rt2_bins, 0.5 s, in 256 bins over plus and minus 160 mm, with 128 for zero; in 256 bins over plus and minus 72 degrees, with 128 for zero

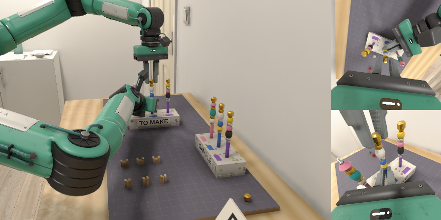R 652 140 84, 51 76 -40, 83 -56 -1, 8. L 652 142 182, 0 0 -100, -98 -20 0, 20. Base. Camera 497 -869 450, 19 92 -35, 98 -20 0

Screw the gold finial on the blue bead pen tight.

0 128 128 128 128 128 128 255 128 128 128 128 128 71 254 128 128 128
